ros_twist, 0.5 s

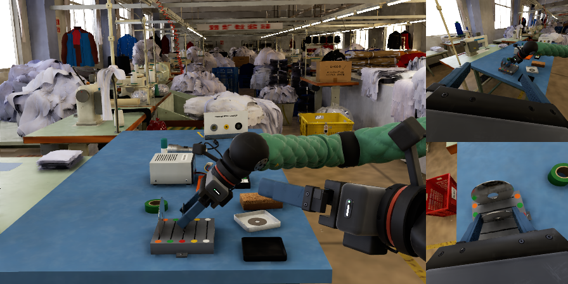R 936 -98 61, 70 8 -71, 12 -99 0, 64. L 700 280 255, 70 -71 -7, -70 -66 -28, 110. Camera 737 791 432, 14 -97 -22, -99 -14 -2

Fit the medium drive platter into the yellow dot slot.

right_twist: {linear: {x: -0.040, y: -0.005, z: 0.030}, angular: {x: 0.00, y: 0.00, z: 0.00}}
right_gripper: {position: 0.058}
left_twist: {linear: {x: 0.000, y: 0.000, z: 0.000}, angular: {x: 0.00, y: 0.00, z: 0.00}}
left_gripper: {position: 0.110}
